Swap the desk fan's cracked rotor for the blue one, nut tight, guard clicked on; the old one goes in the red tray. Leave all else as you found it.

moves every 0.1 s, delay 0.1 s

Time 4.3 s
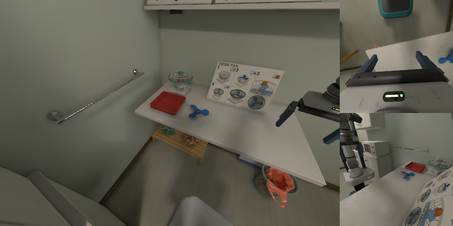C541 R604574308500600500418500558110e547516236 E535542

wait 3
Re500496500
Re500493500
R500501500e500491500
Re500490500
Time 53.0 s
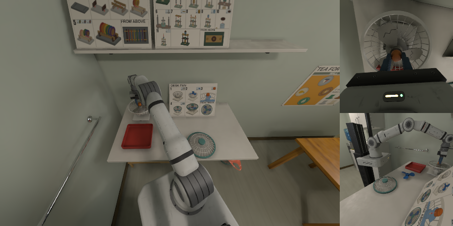C545 R433663438500600500596500527028e474578360 E476546

hold
R500494501
R502488501501502500500
R510482497501507500500
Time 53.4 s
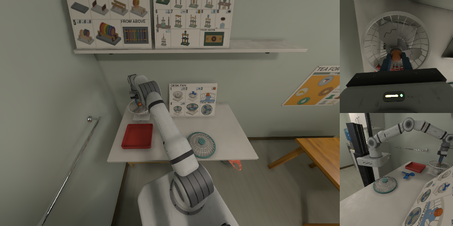C545 R433661438500600500597500526028e474577359 E476546

R522481491500513500500
R535487485500519500500
R545497481500525500500
R549504479499529500500
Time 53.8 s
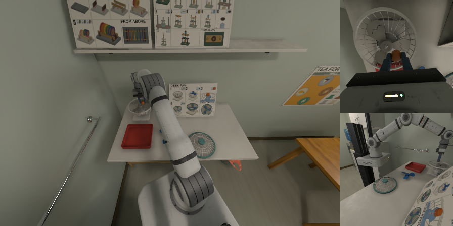C545 R446656433500600501600500500028e482562355 E476546

R549507479499531500500
R549509479500533499500
R549510479500534499500
R549511479500535500500
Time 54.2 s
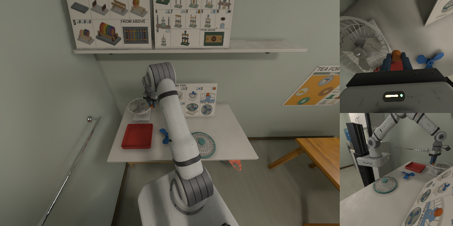C545 R467660424500600501588500453028e492551350 E476546

R549512479500536500500
R549512479499537500500
R548511479499537500500
R548511479500537500500
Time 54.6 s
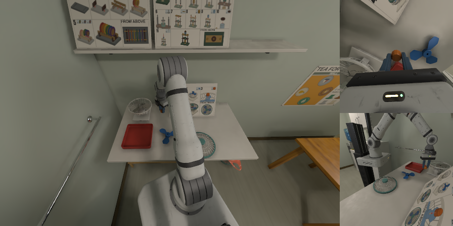C545 R487665415499600500552500414028e502545347 E476546

R548512479500537499500
R548514480500537499500
R548516480500536500500
R547518480500534500500
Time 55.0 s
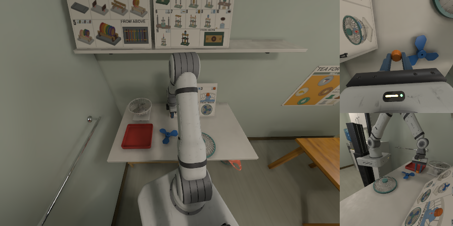C545 R508671406500600500500500400028e512542346 E476546

R545521480500532500500
R542526482499530499500
R537531484499528499500
R526534489500524500500
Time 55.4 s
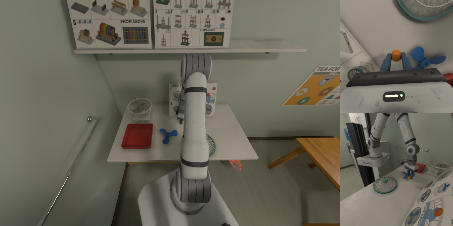C545 R525682398500600500456500410028e522545349 E476546

R515533493500519500500
R506525497500511499500
R502517499
R500511500
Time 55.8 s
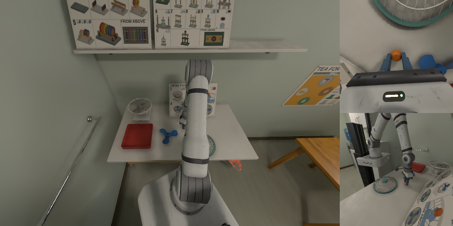C545 R529693396501600500440500420028e525552355 E476546

R500509500
hold
hold
R500502500
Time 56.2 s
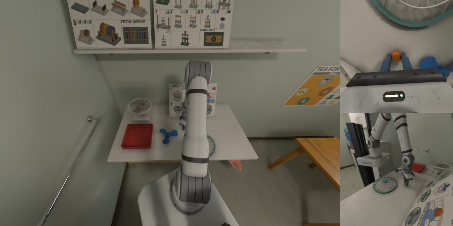C545 R530695397500600500441500420028e525553356 E476546

R500500500500500500518
hold
hold
hold
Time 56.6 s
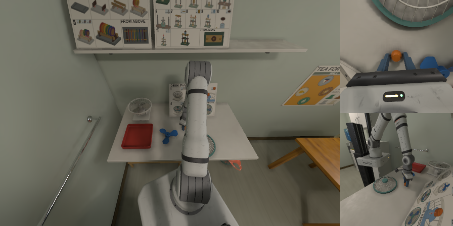C545 R530695396500600500441500420046e525553356 E476546

hold
hold
R498485501500500500510
R495471502
R483465507
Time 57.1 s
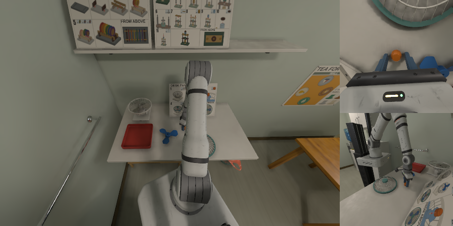C545 R529691397500600500441500420051e524549352 E476546

R469468513
R459473518
R455476519500499500500
R454479519
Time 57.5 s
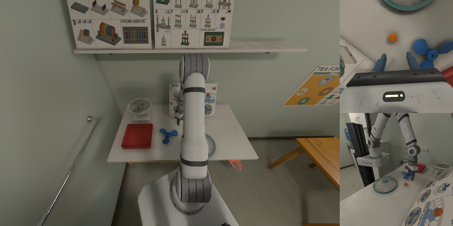C545 R516678403501600500441500420056e515544348 E476546

R453481520
R452482520
R452483520
R452483521
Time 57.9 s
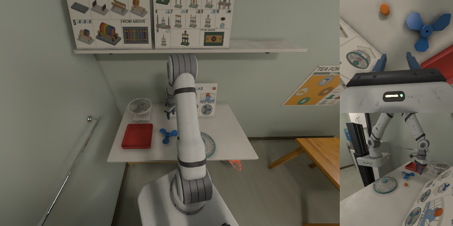C545 R495670411501600500441500419056e504545348 E476546

R452484521500499501500
R452484520
R453484520
R452484520
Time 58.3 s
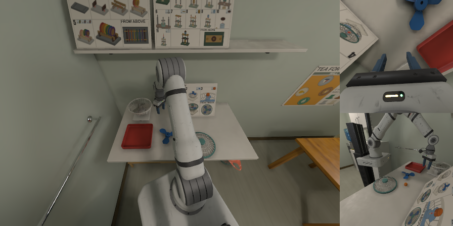C545 R475663420500600499442500419056e495549350 E476546

R452484521
R452485520501499500500
R452485520
R452487520
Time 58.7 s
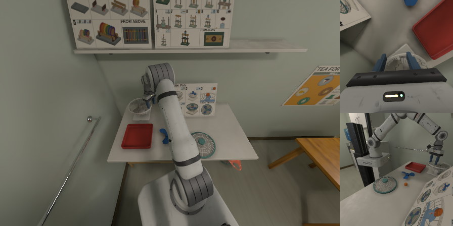C545 R455656429501600500443500418056e485557353 E476546

R453490520
R459496517
R467500514
R480505509
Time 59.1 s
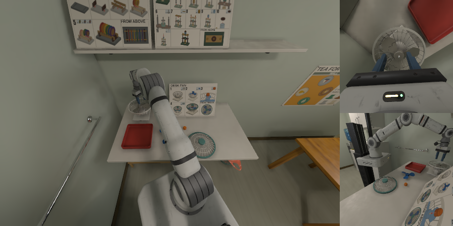C545 R437652437501600500443500418056e476571357 E476546

R491508504
R498506501
hold
hold
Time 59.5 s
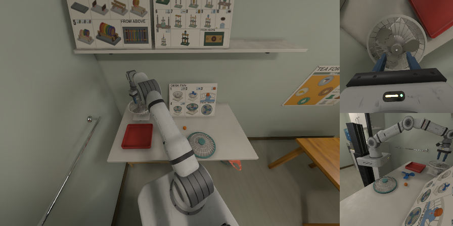C545 R432655438500600500443500418056e474575358 E476546

hold
hold
R500511500
R500523499
R500527499
